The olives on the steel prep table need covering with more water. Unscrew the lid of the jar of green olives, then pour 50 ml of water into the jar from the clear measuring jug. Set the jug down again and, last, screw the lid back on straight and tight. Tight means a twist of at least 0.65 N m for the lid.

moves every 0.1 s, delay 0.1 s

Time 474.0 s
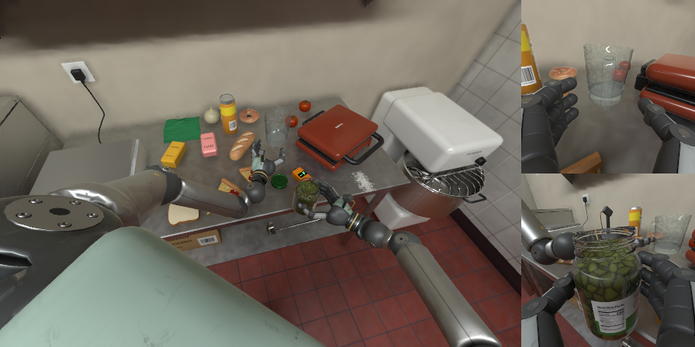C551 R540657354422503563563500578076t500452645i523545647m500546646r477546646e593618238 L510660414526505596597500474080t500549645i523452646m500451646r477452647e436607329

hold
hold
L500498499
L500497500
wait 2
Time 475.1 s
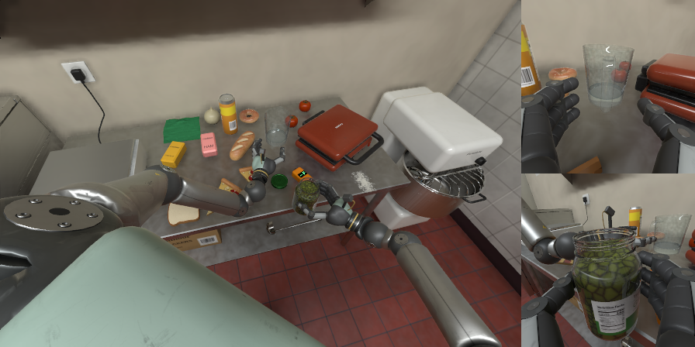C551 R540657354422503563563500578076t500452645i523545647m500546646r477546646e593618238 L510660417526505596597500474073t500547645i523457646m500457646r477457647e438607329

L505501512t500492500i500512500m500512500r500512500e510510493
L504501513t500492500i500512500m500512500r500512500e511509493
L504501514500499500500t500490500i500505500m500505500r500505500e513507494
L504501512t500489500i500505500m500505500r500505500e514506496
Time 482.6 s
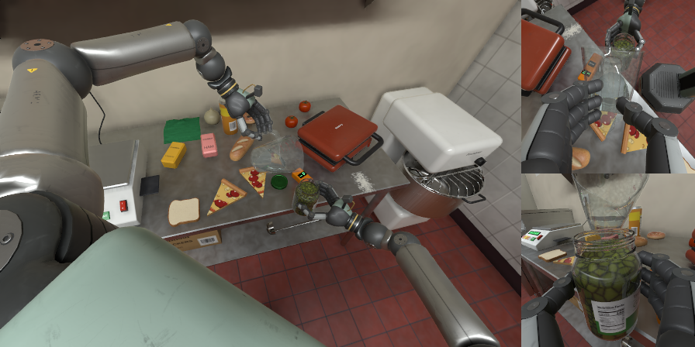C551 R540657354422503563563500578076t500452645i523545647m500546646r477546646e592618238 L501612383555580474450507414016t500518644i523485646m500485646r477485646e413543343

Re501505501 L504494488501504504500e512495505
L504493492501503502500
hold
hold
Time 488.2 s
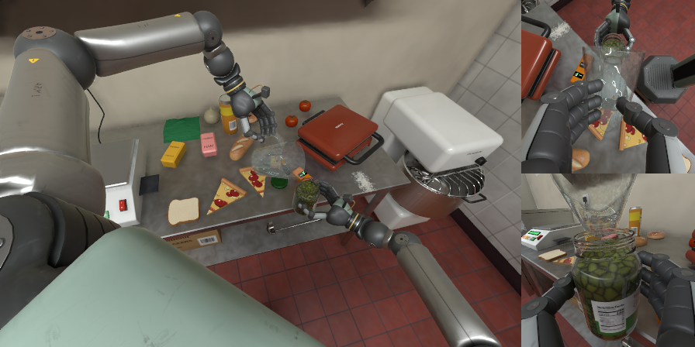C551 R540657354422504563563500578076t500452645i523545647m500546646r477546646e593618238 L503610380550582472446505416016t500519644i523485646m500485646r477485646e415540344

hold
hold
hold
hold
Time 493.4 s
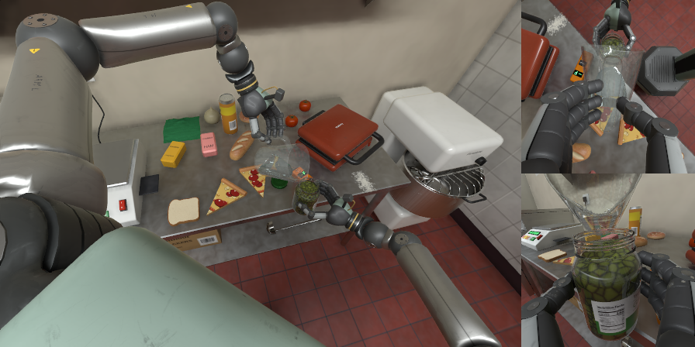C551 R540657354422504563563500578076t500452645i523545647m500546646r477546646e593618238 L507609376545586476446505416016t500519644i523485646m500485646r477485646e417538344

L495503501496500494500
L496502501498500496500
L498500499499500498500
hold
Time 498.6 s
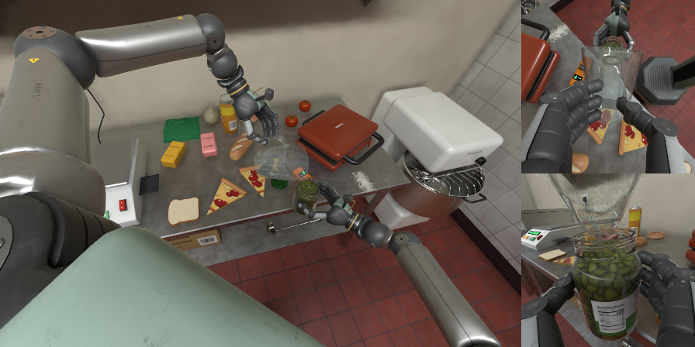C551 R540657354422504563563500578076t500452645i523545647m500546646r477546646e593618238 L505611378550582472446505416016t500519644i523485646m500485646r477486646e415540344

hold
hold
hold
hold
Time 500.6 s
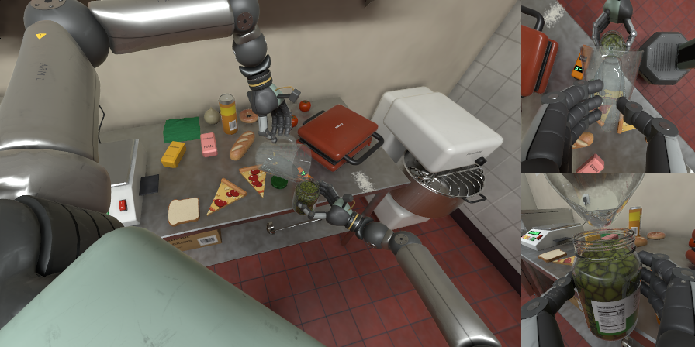C551 R540657354422503563563500578076t500452645i523545647m500546646r477546646e592618238 L512604373530594486445506417016t500519644i523485646m500485646r477486646e425530346

hold
hold
hold
hold
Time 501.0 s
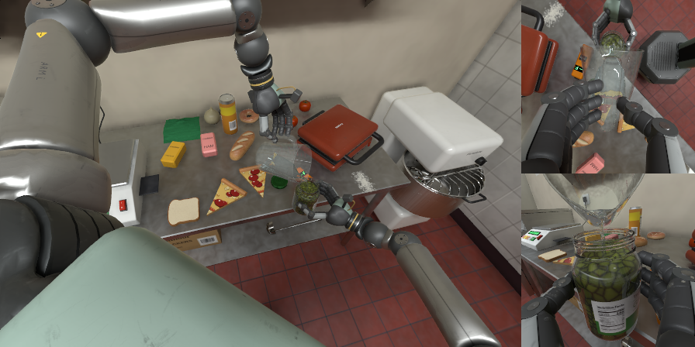C551 R540657354422504563563500578076t500452645i523545647m500546646r477546646e593618238 L512604373530594486444505417016t500519644i523485646m500485646r477486646e426530346

hold
hold
hold
hold
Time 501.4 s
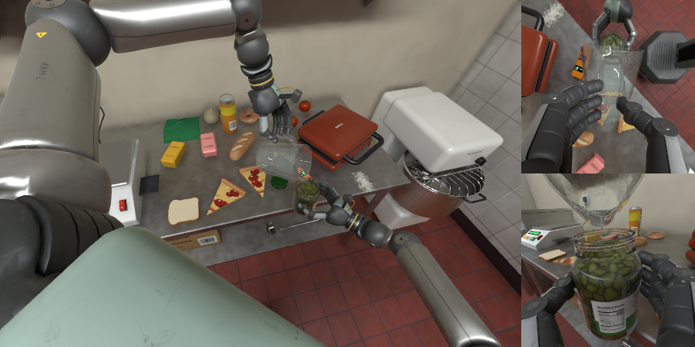C551 R540657354422504563563500578076t500452645i523545647m500546646r477546646e593618238 L512604373530594486444505417016t500519644i523485646m500485646r477486646e426530346

hold
hold
hold
hold
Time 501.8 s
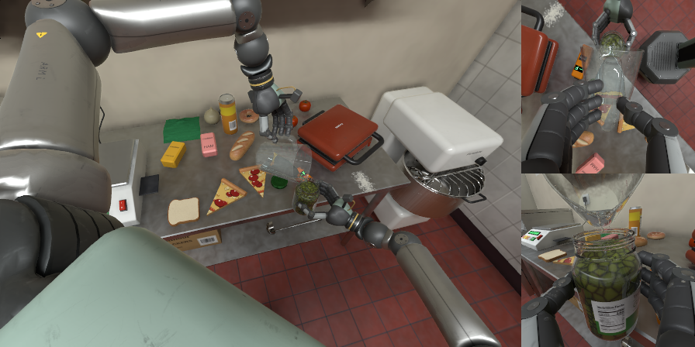C551 R540657354422504563563500578076t500452645i523545647m500546646r477546646e593618238 L512604373530594486444505417016t500519644i523485646m500485646r477486646e426530346

L499498498
L495501501498500497500
L491506504495500493500
L488509506494500490500
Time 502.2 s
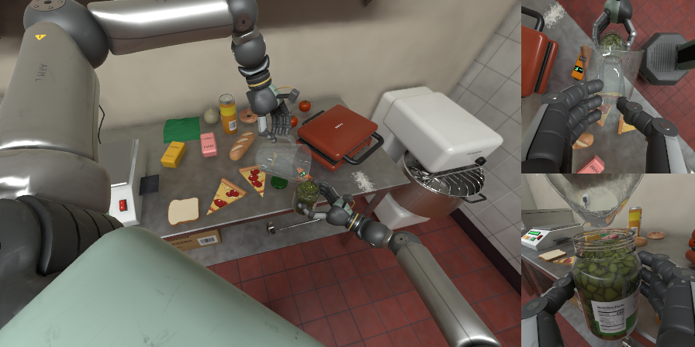C551 R540657354422503563563500578076t500452645i523545647m500546646r477546646e592618238 L510605374534592482444505417016t500519644i523485646m500485646r477486646e422533346

L487509506494500490500
L489507505494499490500
L492506503494499492500
L494505501496500494500
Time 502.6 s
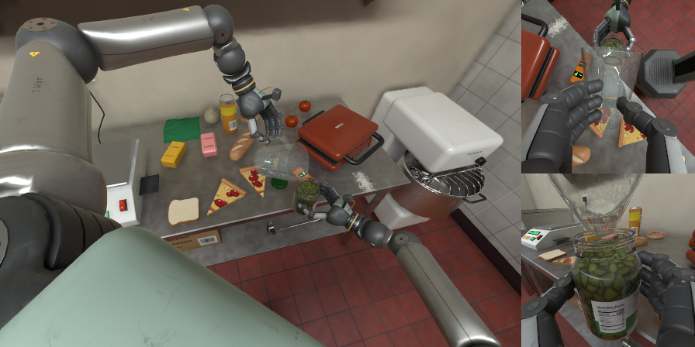C551 R540657354422504563563500578076t500452645i523545647m500546646r477546646e593618238 L506610377547585474446505416016t500519644i523485646m500485646r477486646e417539344

L496503500498500495500
L498500499499500497500
hold
hold
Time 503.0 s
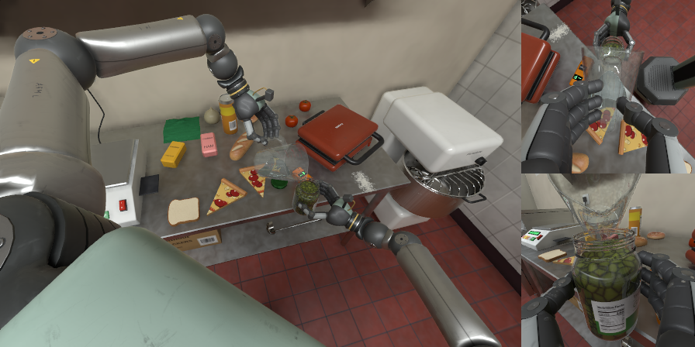C551 R540657354422504563563500578076t500452645i523545647m500546646r477546646e593618238 L505611378550582472446505416016t500519644i523485646m500486646r477486646e415541344

hold
hold
hold
L498497499499500499500
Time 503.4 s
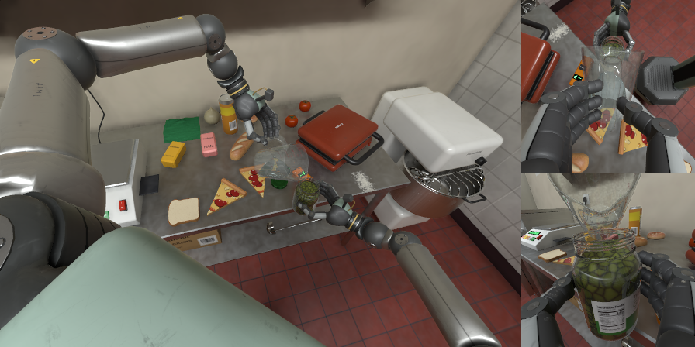C551 R540657354422504563563500578076t500452645i523545647m500546646r477546646e593618238 L505611378550582472446505416016t500519644i523485646m500485646r477486646e415540344

L495496502498500497500
L490495506496499495500
L487495511495498493500
L485501518495494492500
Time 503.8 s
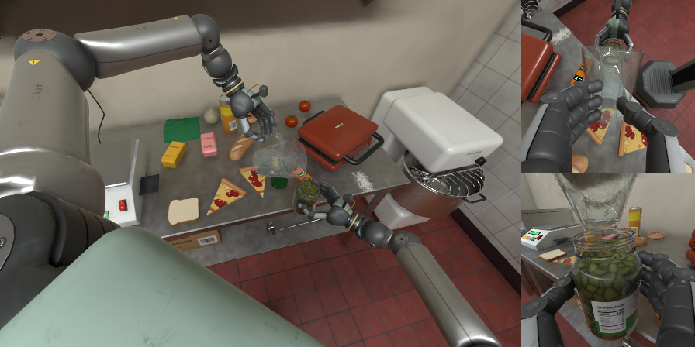C551 R540657354422504563563500578076t500452645i523545647m500546646r477546646e593618238 L502610382556577469447504415016t500519644i523485646m500486646r477486646e414542343

L485507524495489491500m500517492r500515494
L486511529496485490500
L488514530496484489500
L489515529497483489500
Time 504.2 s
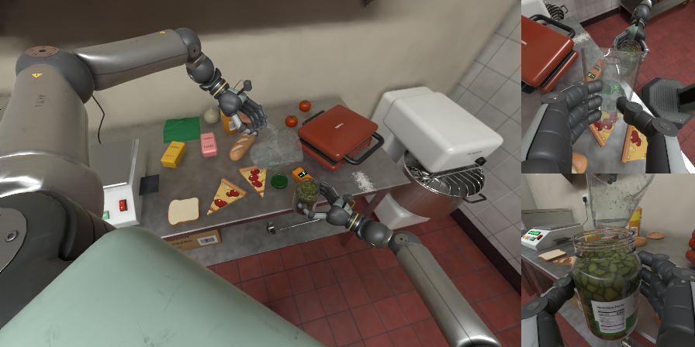C551 R540657354422504563563500578076t500452645i523545647m500546646r477546646e593618238 L496615395572566476466504406016t500519644i523485646m500486646r477486646e410549342

L491515527498482490500
L493515524499481490500
L497515521501481489500
L500514518502479489500e482522486
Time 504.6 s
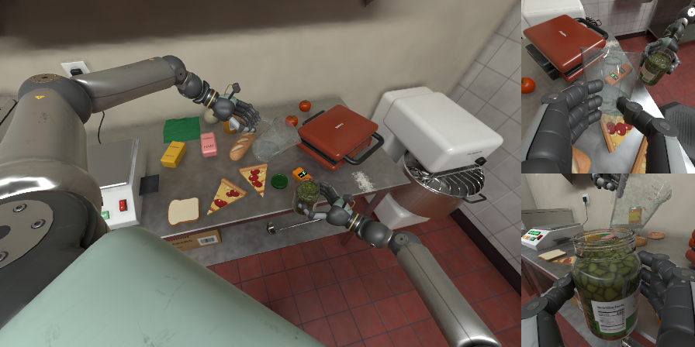C551 R540657354422504563563500578076t500452645i523545647m500546646r477546646e593618238 L493623407584554496493504400016t500519644i523485646m500486646r477486646e404559337

L503513514503479490500
L506511511504479490500
L509512510505478490500
L511511508506478490500
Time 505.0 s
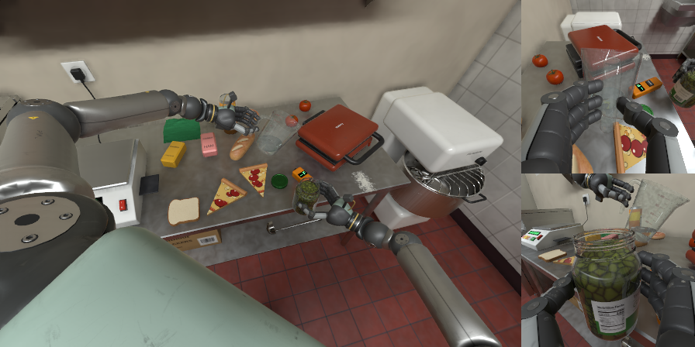C551 R540657354422504563563500578076t500452645i523545647m500546646r477546646e593618238 L495628414588543522521507402016t500519644i523485646m500486646r477486646e398565333

L512511506506478490500
L513510504506478490500
L514510503506478491500
L515509503507478491500e517528501
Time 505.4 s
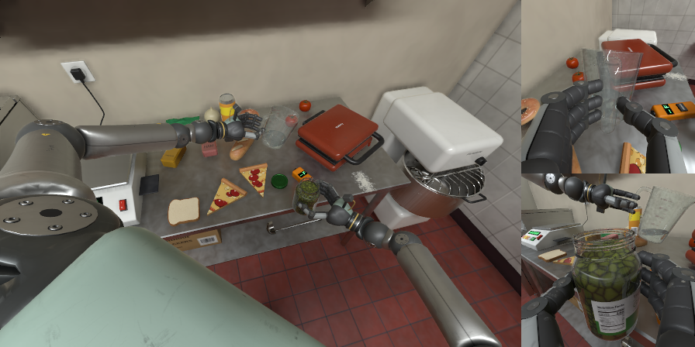C551 R540657354422504563563500578076t500452645i523545647m500546646r477546646e593618238 L500635419578527556555509417016t500519644i523485646m500486646r477486646e398576329

L516510502507478491500
L516510502507479492500
L516510502507479492500
L516509502507478492500
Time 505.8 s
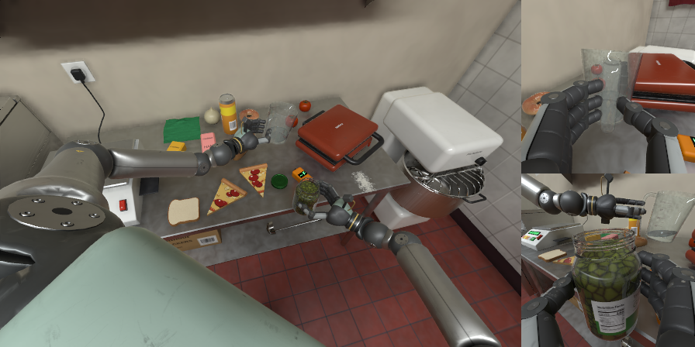C551 R540657354422504563563500578076t500452645i523545647m500546646r477546646e593618238 L505640421562515577577508437016t500519644i523485646m500486646r477486646e405587329

L517510503507478492500
L517512504507479492500e559543494
L516515503507480492500e566541491
L513521503505485495500e562532489
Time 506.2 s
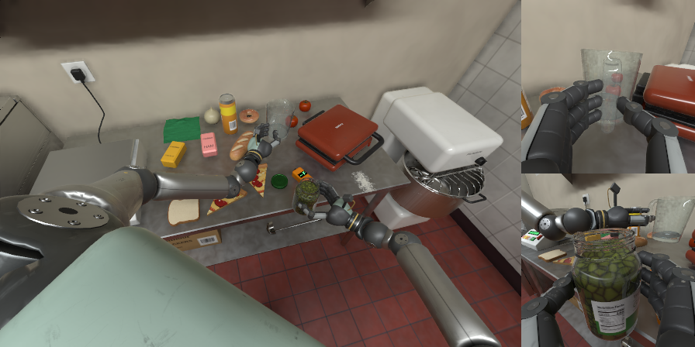C551 R540657354422504563563500578076t500452645i523545647m500546646r477546646e593618238 L511647425532501595595502468016t500519644i523485646m500486646r477486646e430608325

L509527503503491497500e553523488
L505524502501496499500e539515490
L502519500499499500500e525509493
L500511499498500500500e513503498
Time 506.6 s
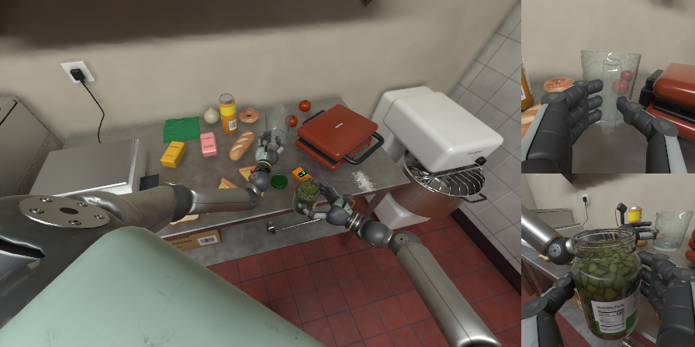C551 R540657354422504563563500578076t500452645i523545647m500546646r477546646e592618238 L513658426524499597597500476016t500519644i523485646m500486646r477486646e443615322

L501505498497500501500
L501502499497500501500
L500501499497500501500
hold
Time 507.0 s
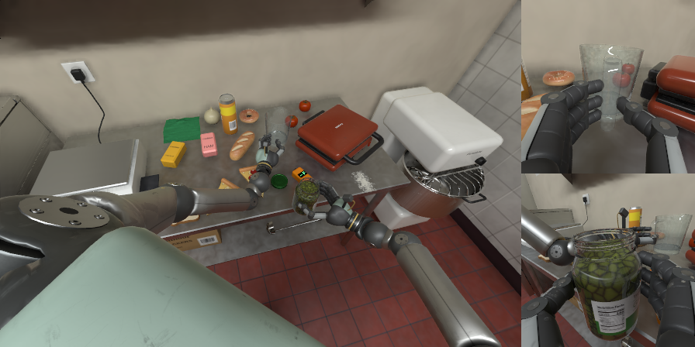C551 R540657354422503563563500578076t500452645i523545647m500546646r477546646e592618238 L513662427524505597597500476016t500519644i523486645m500486646r477486646e444615322

hold
hold
hold
hold
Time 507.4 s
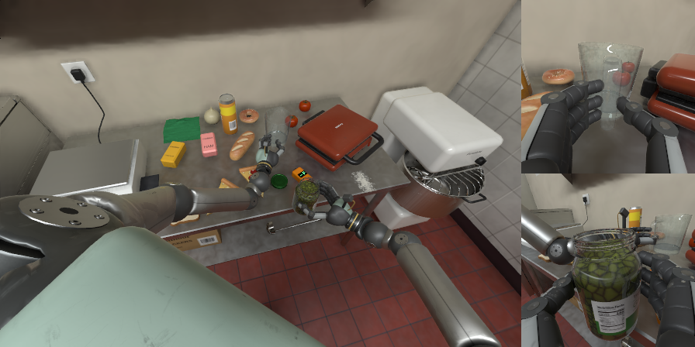C551 R540657354422503563563500578076t500452645i523545647m500546646r477546646e593618238 L513662427524505597597500476016t500519644i523486645m500486646r477486646e444615322

L500498498t500482493i500510496m500510496r500509497
Lt500497499i500502499m500502499r500502499
Lt500501500i500499500m500499500r500499500
hold
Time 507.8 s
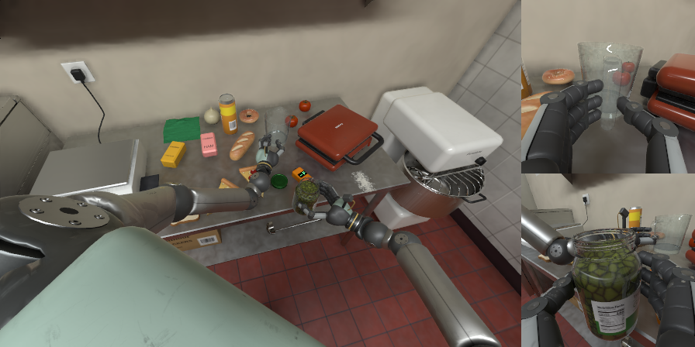C551 R540657354422503563563500578076t500452645i523545647m500546646r477546646e593618238 L513662427524505597597500476019t500521644i523485645m500485646r477485646e444615322

Lt500500499m500499500r500499500
Lt500500499i500499500
Lt500503500i500496500m500496500r500496500
Lt500509500i500489500m500490500r500490500
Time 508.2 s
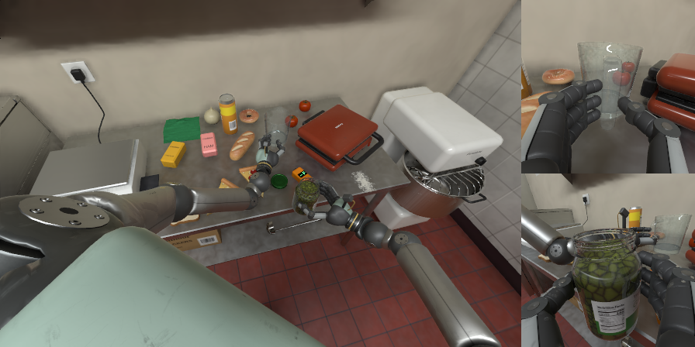C551 R540657354422503563563500578076t500452645i523545647m500546646r477546646e592618238 L513662427524505597597500476022t500522644i523483646m500483646r477483647e444615322

Lt500513501i500487501m500487501r500487500
Lt500514501i500486501m500486501r500486500
Lt500513500i500487500m500487500r500486500
Lt500513500i500487500m500487500r500487500
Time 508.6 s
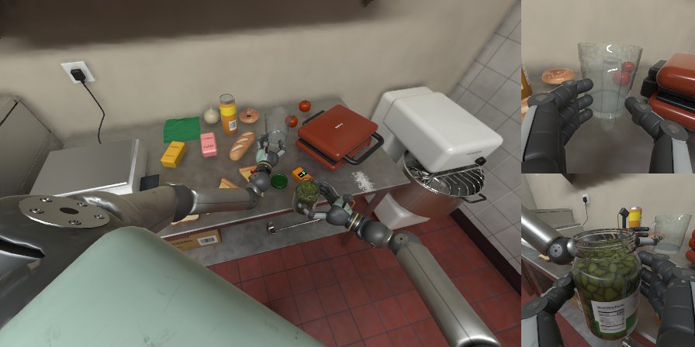C551 R540657354422503563563500578076t500452645i523545647m500546646r477546646e592618238 L513662427524505597597500476046t500534645i523470646m500470647r477470647e444615322

Lt500513500i500487500m500487500r500487500
Lt500513500i500487500m500487500r500488500
Lt500511500i500489500m500489500r500489500
Lt500507500
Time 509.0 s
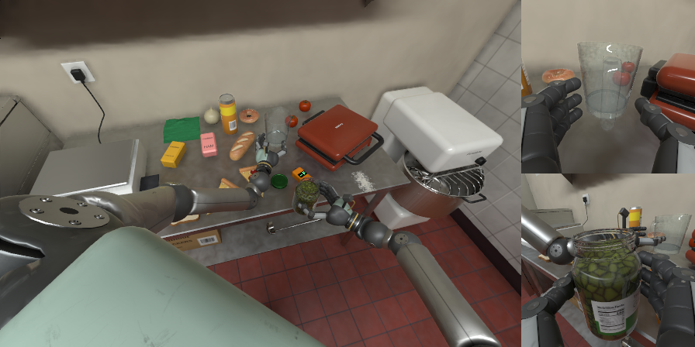C551 R540657354422503563563500578076t500452645i523545647m500546646r477546646e592618238 L513662427524505597597500476077t500549645i523454647m500454647r477454647e444615322

Lt500503500
hold
hold
hold
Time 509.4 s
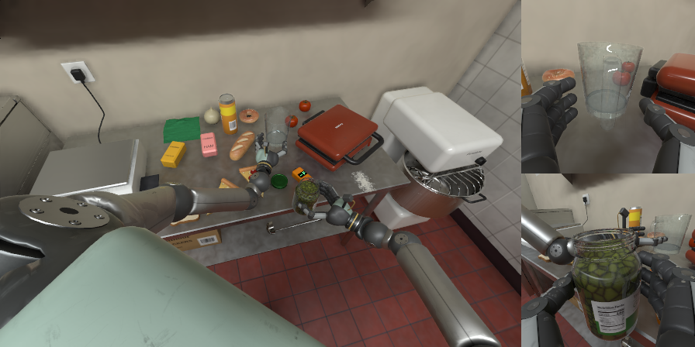C551 R540657354422503563563500578076t500452645i523545647m500546646r477546646e592618238 L513662427524505597597500476083t500551645i523450646m500450647r477450647e444615322

hold
hold
L499498496
L498497492
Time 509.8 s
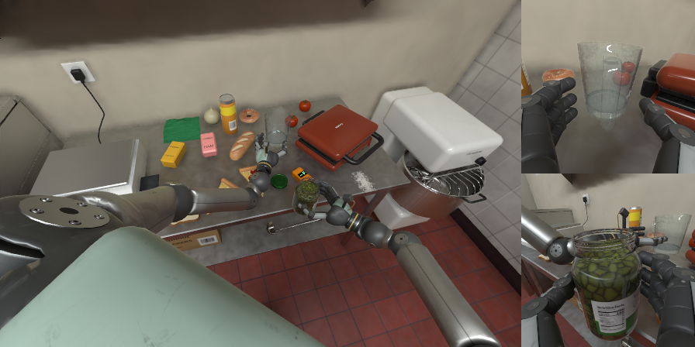C551 R540657354422503563563500578076t500452645i523545647m500546646r477546646e592618238 L513662426524505597597500476084t500551645i523450646m500450647r477450647e444615322

L496496484
L494494474499500501500
L495493468497503503500
L497491471494509507500e461484507
